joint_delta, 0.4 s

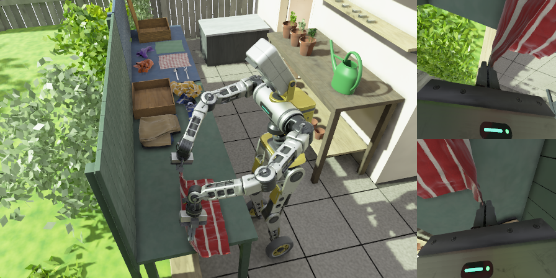R joints 90 -3 -113 50 86 -80 -25, 575 -54 950, 18 -31 -94, 96 -14 23, 2. L joints 81 32 -91 50 65 -72 -73, 641 357 952, 26 31 -91, -96 15 -23, 2. Torso joints 482. Base. Camera 777 1028 2112, -25 -71 -66, -94 35 -3

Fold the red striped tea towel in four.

R520506474548516508542498 L512538472561513513530498 T498
